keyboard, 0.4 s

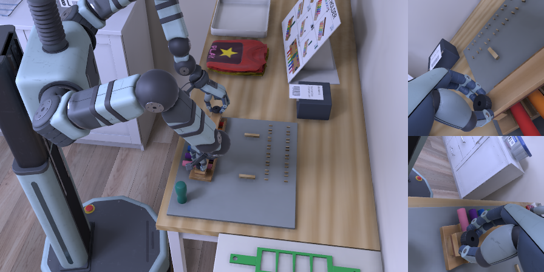R -50 1057 922, 0 100 -1, -43 1 90, 21, tips 12 23 104, 20 57 105, 5 57 105, -8 34 54. L 3 1058 1169, 0 100 0, -100 -1 4, 20, tips 13 -23 104, 20 -55 105, 5 -56 105, -8 -34 53. Base. Camera 1908, -3 71 70, 100 4 0

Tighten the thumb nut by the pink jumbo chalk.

R> d1 e40 x16 thumb 0 3 -2 index 0 -3 -1 middle 0 -2 -2 ring 0 0 -2 L> e39 x15 middle 1 1 0 ring 0 0 -3
